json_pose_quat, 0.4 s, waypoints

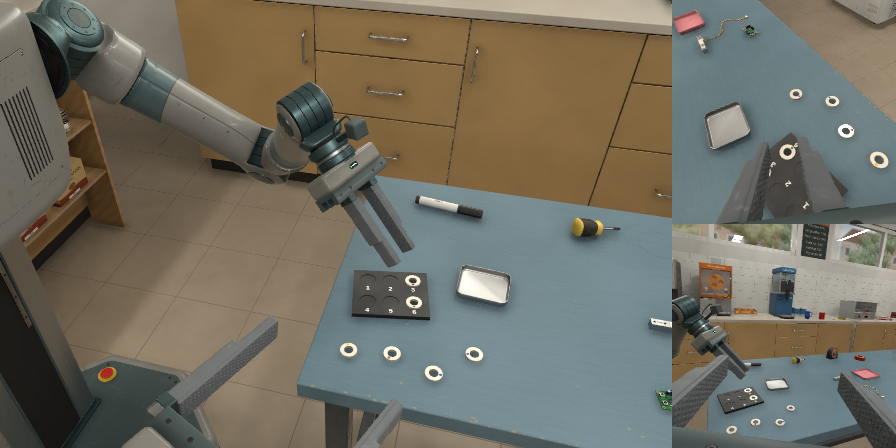R 666 -253 268, 37 93 -7, 92 -38 -7, 128. L 681 117 102, 65 -27 -71, -38 -93 0, 32. Camera 754 -550 687, -20 76 -62, 97 25 0
{"right": {"position": [0.666, -0.253, 0.268], "rotation": [0.402, -0.620, -0.388, -0.551], "gripper": 0.128}, "left": {"position": [0.681, 0.117, 0.102], "rotation": [0.073, 0.908, -0.179, 0.371], "gripper": 0.032}}

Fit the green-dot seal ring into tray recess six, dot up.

{"right": {"position": [0.666, -0.253, 0.267], "rotation": [0.401, -0.620, -0.388, -0.551]}, "left": {"position": [0.674, 0.120, 0.111], "rotation": [0.074, 0.909, -0.180, 0.369]}}
